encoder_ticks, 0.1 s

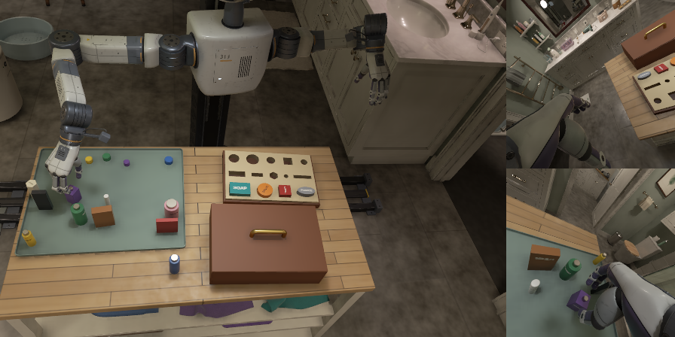R joints 83 102 -82 106 -116 66 -129, 428 -612 100, 0 1 -100, 76 -65 -1, 45, tips 15 17 124, 24 77 125, 6 77 125, -10 40 66, -21 39 59. L joints 95 88 -51 121 93 -97 33, 400 391 299, 0 0 -100, -100 0 0, 96, tips 15 12 123, 21 -106 124, 4 -106 125, -13 -107 122, -28 -104 102. Torso joints 622. Base. Camera 1244 -475 1153, -55 32 -77, 33 93 15
2993,3209,1115,3260,732,2795,579,45,15,17,124,24,77,125,6,77,125,-10,40,66,-21,39,59,3130,3046,1467,3428,3103,948,2428,96,15,12,123,21,-106,124,4,-106,125,-13,-107,122,-28,-104,102,622,0,0,2048

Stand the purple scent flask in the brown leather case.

2984,3214,1115,3251,726,2779,576,45,15,16,124,24,76,125,6,77,125,-10,40,66,-21,39,59,3131,3046,1467,3428,3103,947,2428,96,15,12,123,21,-106,124,4,-106,125,-13,-107,122,-28,-104,102,622,0,0,2048
